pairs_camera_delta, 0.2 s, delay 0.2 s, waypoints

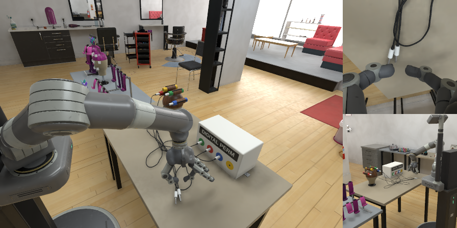R 41 287 768, 5 93 36, 98 -11 15, 19, tips 0 -22 158, 30 124 157, 0 20 160, -30 124 157. Camera 724, 3 -85 -52

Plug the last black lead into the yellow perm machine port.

position x=+6 y=+54 z=-6 rotation rx=+0.0 ry=+0.8 rz=+0.4 grip=+1 thumb thumb_x=+0 thumb_y=+0 thumb_z=+0 index index_x=+0 index_y=+0 index_z=+0 middle middle_x=+0 middle_y=+1 middle_z=+0 ring ring_x=+0 ring_y=+0 ring_z=+0
